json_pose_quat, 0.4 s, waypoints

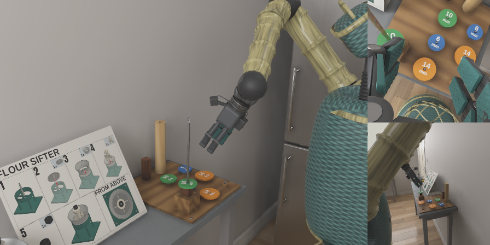R 444 250 1041, 50 6 -86, 9 -100 -2, 72. Camera -184 1443 1602, 49 -80 -35, -85 -53 1
{"arm": {"position": [0.444, 0.250, 1.041], "rotation": [0.022, -0.964, -0.041, -0.261], "gripper": 0.072}}

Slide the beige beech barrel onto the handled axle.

{"arm": {"position": [0.535, 0.213, 1.070], "rotation": [0.012, -0.987, -0.010, -0.159], "gripper": 0.068}}
